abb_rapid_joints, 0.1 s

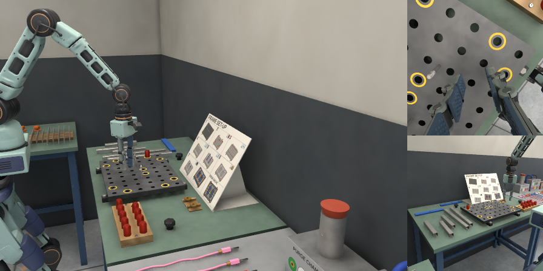R joints 22 28 6 114 -5 38 34, 454 -132 931, 0 0 -100, -74 -68 0, 34. Torso joints 390. Base. Camera 215 -1489 1454, 37 88 -29, 92 -39 -1
MoveAbsJ [22.3,28.4,6.1,113.7,-4.8,37.9,34.3], vmax, fine, tool0;
g_MoveTo 34.2;
Set_torso [390.2];
Set_base [0.0,0.0,0.0];

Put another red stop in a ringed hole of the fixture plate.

MoveAbsJ [28.1,28.8,5.2,114.3,-4.7,37.0,27.7], vmax, fine, tool0;
